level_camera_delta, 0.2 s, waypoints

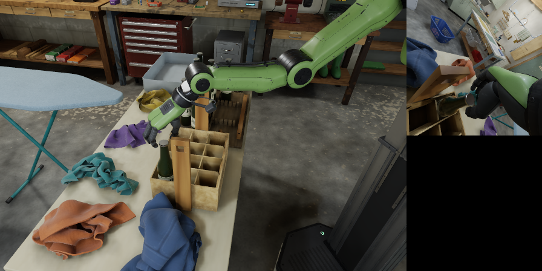R -117 523 651, -12 97 21, -88 -1 -48, 42, tips 15 18 124, 24 75 126, 7 75 125, -10 40 66. Base. Camera 773, 0 61 79, 100 -1 0

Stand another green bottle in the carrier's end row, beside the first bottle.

R500480540491524497499t500500500i500500500m500500500r500500500 B500500500
